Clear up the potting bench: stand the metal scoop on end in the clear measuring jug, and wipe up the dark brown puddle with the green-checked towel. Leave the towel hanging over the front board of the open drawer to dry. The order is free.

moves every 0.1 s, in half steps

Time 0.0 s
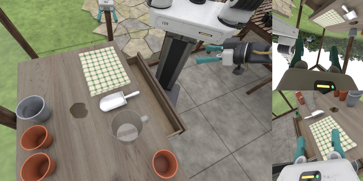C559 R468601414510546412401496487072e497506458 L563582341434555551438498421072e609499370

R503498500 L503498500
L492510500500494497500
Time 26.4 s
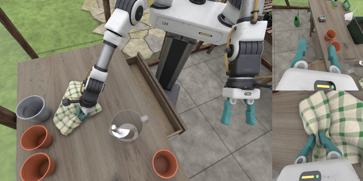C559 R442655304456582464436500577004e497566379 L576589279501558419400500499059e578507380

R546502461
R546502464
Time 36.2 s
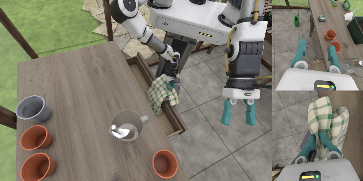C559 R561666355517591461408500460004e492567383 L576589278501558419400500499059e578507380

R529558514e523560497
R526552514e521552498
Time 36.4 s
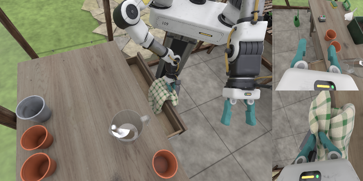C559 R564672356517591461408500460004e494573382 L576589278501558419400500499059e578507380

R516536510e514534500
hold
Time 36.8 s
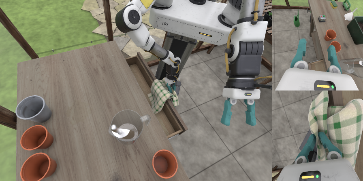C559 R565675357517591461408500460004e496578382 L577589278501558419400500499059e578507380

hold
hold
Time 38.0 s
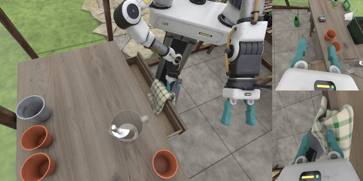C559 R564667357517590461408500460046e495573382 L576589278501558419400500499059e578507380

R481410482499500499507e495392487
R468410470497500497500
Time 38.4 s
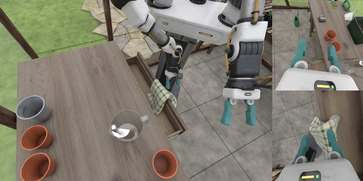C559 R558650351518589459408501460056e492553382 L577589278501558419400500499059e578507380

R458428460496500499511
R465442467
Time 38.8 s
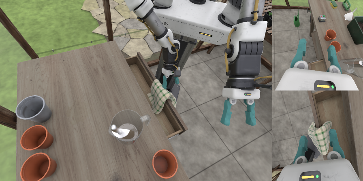C559 R552640345519589458408501460060e491539386 L576589278501558419400500499059e578507380

R497492497
hold
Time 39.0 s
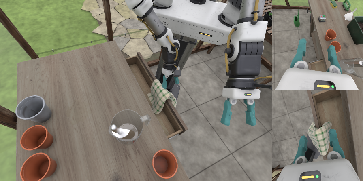C559 R552640344520588457408501460060e491538387 L576589278501558419400500499059e578507380

hold
hold
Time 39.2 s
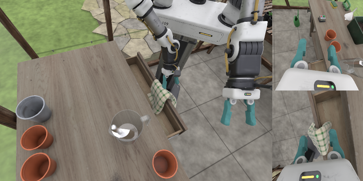C559 R551640344520588457408501460060e491538387 L576589278501558419400500499059e578507380

hold
hold
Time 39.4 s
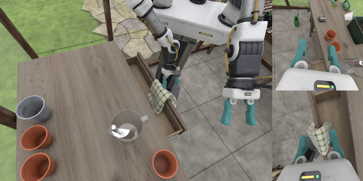C559 R552640344520588457408501460060e491538387 L576589278501558419400500499059e578507380

hold
hold
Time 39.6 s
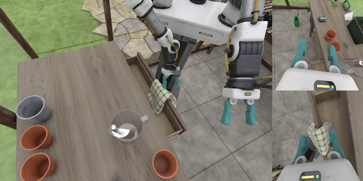C559 R552640344520588457408501460060e491538387 L576589278501558419400500499059e578507380

hold
hold
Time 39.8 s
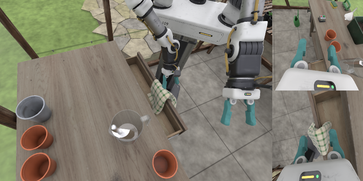C559 R552640344520588457408501460060e491538387 L576589278501558419400500499059e578507380

hold
hold
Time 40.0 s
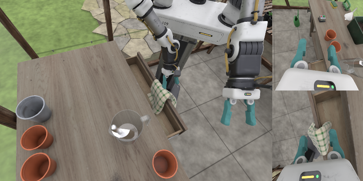C559 R552640344520588457408501460060e491538387 L576589278501558419400500499059e578507380

hold
hold
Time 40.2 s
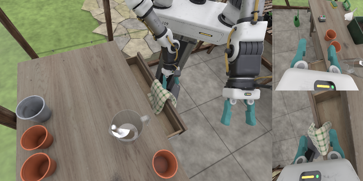C559 R552640344520588457408501460060e491538387 L576589278501558419400500499059e578507380

hold
hold
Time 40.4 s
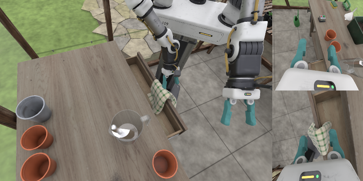C559 R552640344520588457408501460060e491538387 L576589278501558419400500499059e578507380

done
